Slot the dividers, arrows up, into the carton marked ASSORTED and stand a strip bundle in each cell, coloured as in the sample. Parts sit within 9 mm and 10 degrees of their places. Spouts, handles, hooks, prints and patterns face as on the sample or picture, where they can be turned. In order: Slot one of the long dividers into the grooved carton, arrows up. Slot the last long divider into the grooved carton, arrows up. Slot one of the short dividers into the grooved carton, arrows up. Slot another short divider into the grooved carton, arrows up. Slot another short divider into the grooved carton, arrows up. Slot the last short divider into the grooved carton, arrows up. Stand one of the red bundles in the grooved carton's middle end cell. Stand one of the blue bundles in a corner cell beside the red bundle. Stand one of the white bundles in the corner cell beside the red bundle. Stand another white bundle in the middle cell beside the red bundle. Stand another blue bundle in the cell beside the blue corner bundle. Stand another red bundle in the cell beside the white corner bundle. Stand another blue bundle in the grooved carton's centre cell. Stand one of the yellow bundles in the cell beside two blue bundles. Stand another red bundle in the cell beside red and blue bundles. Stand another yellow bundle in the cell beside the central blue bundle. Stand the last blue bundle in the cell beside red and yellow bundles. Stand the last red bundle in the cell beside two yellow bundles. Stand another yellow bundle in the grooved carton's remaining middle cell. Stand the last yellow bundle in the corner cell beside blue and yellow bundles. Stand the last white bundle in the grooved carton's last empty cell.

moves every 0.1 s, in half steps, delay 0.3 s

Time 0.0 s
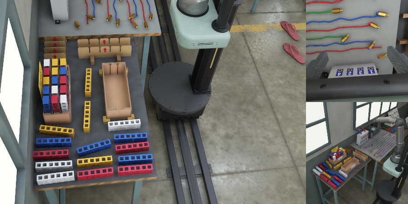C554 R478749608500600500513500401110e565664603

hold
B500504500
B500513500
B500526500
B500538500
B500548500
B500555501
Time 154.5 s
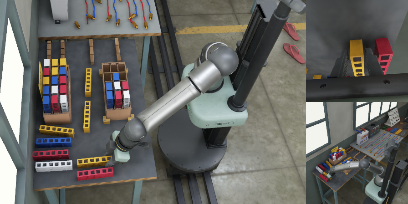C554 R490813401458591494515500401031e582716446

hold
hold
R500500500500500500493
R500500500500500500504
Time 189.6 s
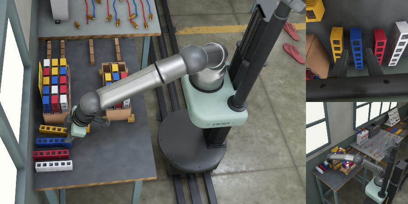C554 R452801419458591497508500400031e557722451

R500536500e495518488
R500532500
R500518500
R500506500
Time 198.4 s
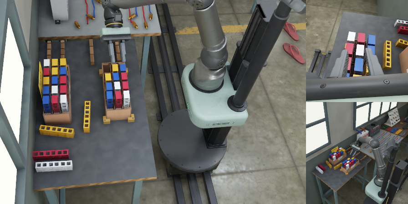C554 R495765479517559421407483468031e564694500

R471500447521478524500
R471500447520478526500
R469502446518480525500
R468504448519480524500
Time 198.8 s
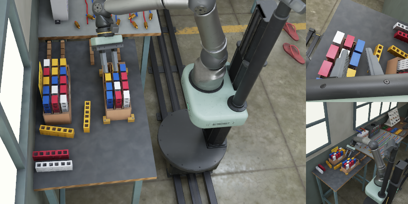C554 R488765467517573434418473449031e564695494

R468510448519480524500
R469518446519480524500
R468524448519480524500
R468530448519480524500e491520454
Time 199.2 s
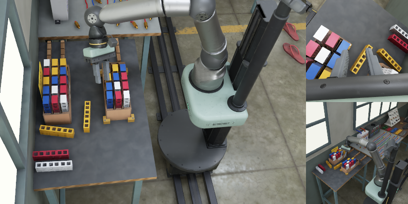C554 R481766455511584448433467433031e563697488

R468530448519480524500
R467532446518480525500
R466532448518480525500
R466532448521478524500
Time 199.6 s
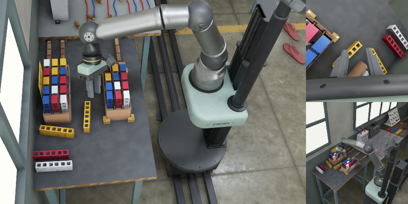C554 R474772443503592462451468419031e561701479

R466532448521478524500
R467532446519480524500
R467532446519480524500
R464536447518480525500
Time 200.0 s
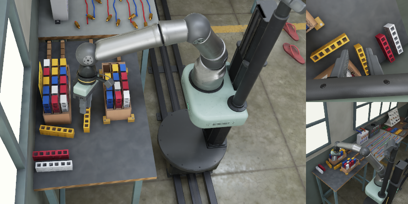C554 R467779432490597476472474408031e558707469

R466540448518480525500
R466544448519480524500
R467550446519480524500
R468554448517480523500
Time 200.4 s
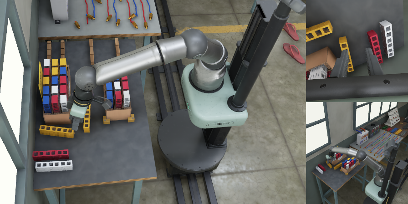C554 R459787420475596487491484402031e557715459

R474550458513482520500e499546456
R479540470510488515500
R490520483506494508500
R495506495
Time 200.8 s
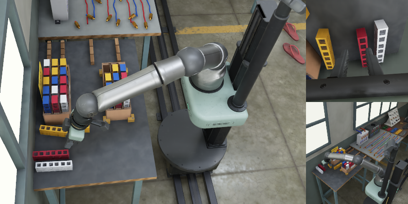C554 R452799409461592494507497400031e556726448

hold
hold
R492512500
R482524499
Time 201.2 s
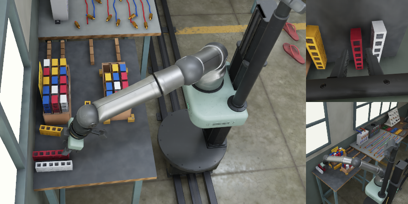C554 R451801406458591496510500400031e556729446

R485536500
R496540499
R501538498
R500532500
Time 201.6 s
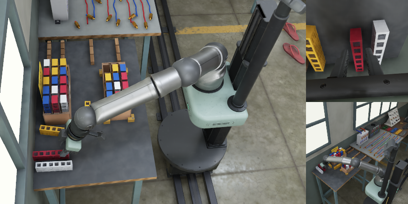C554 R448806406458591496510500400031e553732445

R500518500
hold
R500500500
R500498500500500500486
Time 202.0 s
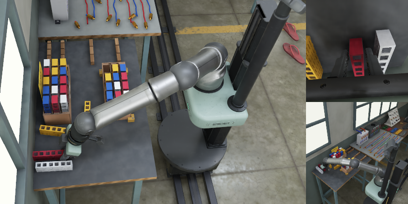C554 R448813406458591496510500400031e552734444

R500500500
hold
hold
R500500500500500500492
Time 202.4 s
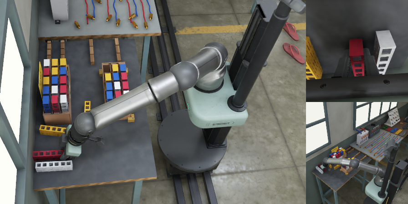C554 R448813406458591496510500400022e552734444

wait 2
R500470500
R503440505498502499500
R509422519494508492500
R516420535488514484500
R520422549485518479500
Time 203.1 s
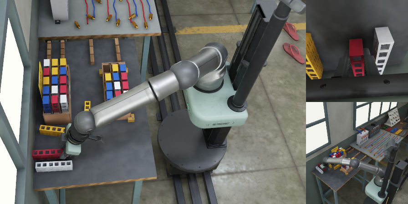C554 R448806406458591495509499400022e553732446

R526430552482520475500
R526436552482520475500e499458545
R526434552482522475500e501462544
R526434550482522475500e500466546
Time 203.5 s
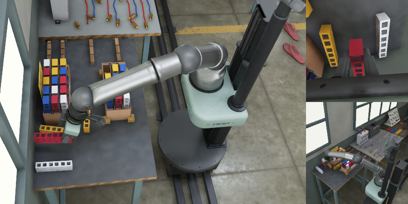C554 R453789416471595490495488401022e553720456

R526434552481522476500
R526434552481520476500
R526436550482520475500
R522442549482520475500
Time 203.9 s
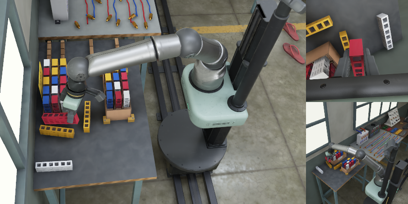C554 R458775428486597479475476406022e553712466

R522446549481520476500
R524458552481522476500
R524468550481522476500
R522480549481520476500
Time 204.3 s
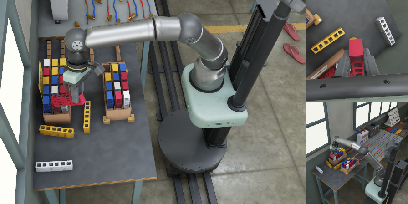C554 R464761439500594466456470415022e553706476

R522488551481520476500
R522490549481520476500
R524490550482522475500
R522490551482522475500e502492525
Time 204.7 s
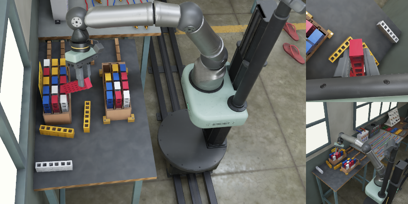C554 R469756450510587452438468429022e553702484

R522490551481520476500e502492523
R522488551481520476500
R521488553482522475500
R520492551482522475500
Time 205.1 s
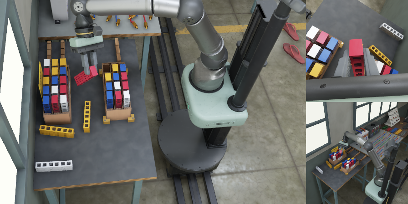C554 R474754461517577438421472445022e554700491

R520494551481520476500
R520496551481520476500
R520500551481520476500
R520506551481520476500
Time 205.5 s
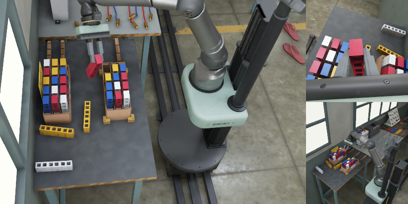C554 R479752473518563425409482463022e555698497

R517510552481520476500
R515514545485518479500
R513516537488516482500e496500524
R509510521492508490500e499498520
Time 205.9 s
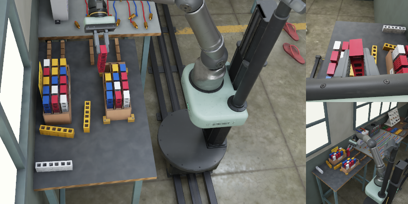C554 R483753484516548414402495480022e554698502

hold
hold
hold
R498528499
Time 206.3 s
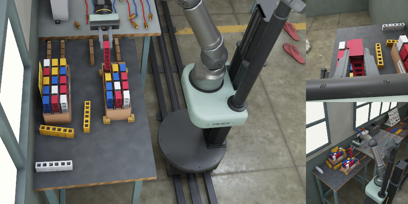C554 R485755490513542410401502487022e553697506

R498556499
R498568499
R502566501
R499554502
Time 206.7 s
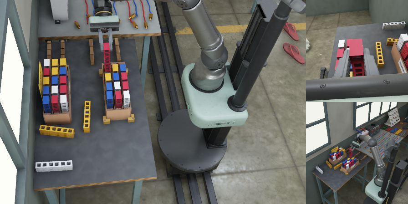C554 R484761489513542410401502486022e550699506

R499542502
R500546500
R498554499e471520490
R498556499e470524490
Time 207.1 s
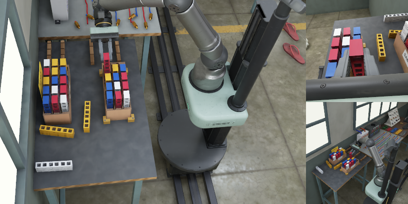C554 R485773490513542410401502486022e545702505

R500552500e475522493
R500542500500502500500
R500530500
R500514500
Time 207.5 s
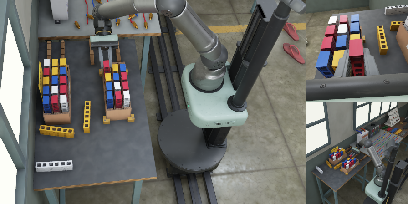C554 R484785489513542410401502486022e539707503

R500504500
hold
hold
R500500500
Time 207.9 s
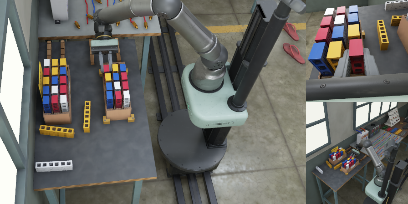C554 R484789489513542410401502487022e537709503

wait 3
R500500500500500500510
R500500500500500500504
R499492502
R499468504
R499440504
R499416502
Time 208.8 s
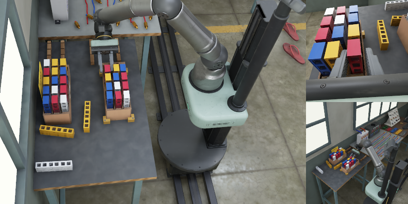C554 R484789489513542410401502487026e537709504

R499410496504500501500
R496426484512500501500
R493452471520500501505
R489480462530500504500
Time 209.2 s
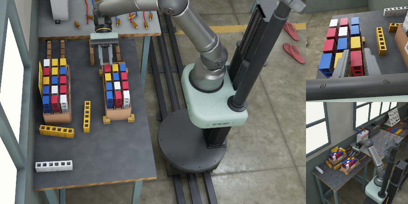C554 R484774490512542410401502487026e546702505

R487498455534502505500
R486504453536502503500e530490466
R485504455536502503500
R485506455536502503500
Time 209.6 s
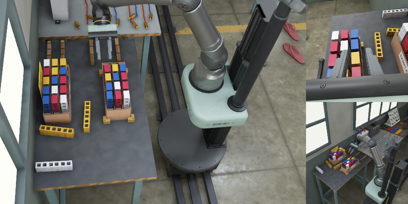C554 R482766483511558420401502488031e555697501

R486506457536502503500
R487508455536502503500
R486512457538500504500
R486520457538500504500
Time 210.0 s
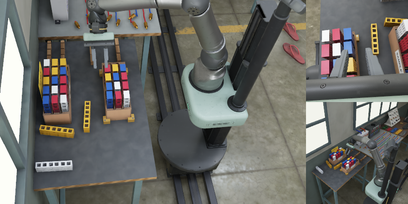C554 R479767473509579439401503490031e560696494

R486526457536502503500
R486530457536502503500
R484536457536502505500
R486538457536500505500
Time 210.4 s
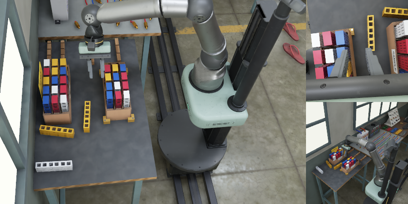C554 R476770463506593464400503491031e561698485

R486538457536500503500
R486538459536502503500e489548425
R486540459536502503500
R488546458536500503500
